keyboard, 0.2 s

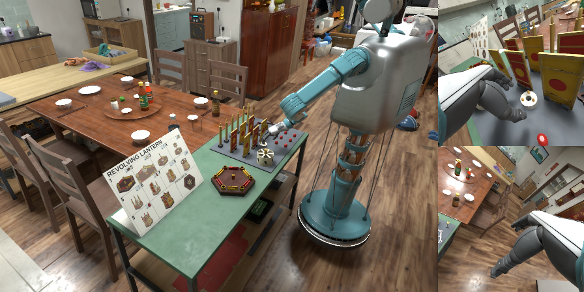R 586 236 1747, 0 100 0, -62 0 78, 96, tips 15 -12 123, 21 106 124, 4 106 125. L 285 855 1352, -25 93 28, 87 9 49, 64, tips 15 -7 125, 21 -86 126, 4 -86 125. Base. Camera 927, 0 55 83, 100 0 0

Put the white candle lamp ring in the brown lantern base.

L> a2 f3 w4 i2 q8 l1 x1
